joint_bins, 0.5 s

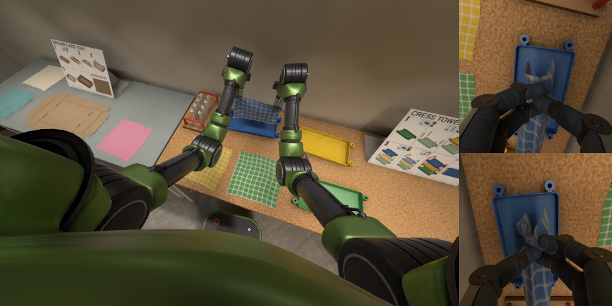R joints -13 38 88 -6 -86 -168, 700 -86 197, 0 5 -100, -100 0 0, 0, tips 0 -2 143, 12 11 143, -12 6 146. L joints -13 39 89 -10 -89 -170, 700 105 220, 0 3 -100, 100 2 0, 0, tips 0 6 140, 12 2 141, -12 6 144. Torso joints 638. Base. Camera 98 14 774, 45 10 -89, 22 -97 0

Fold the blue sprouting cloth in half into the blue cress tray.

132 142 86 134 156 130 0 128 128 128 128 128 128 128 128 128 130 144 86 126 153 130 0 128 128 128 128 128 128 128 128 128 128 128 128 128
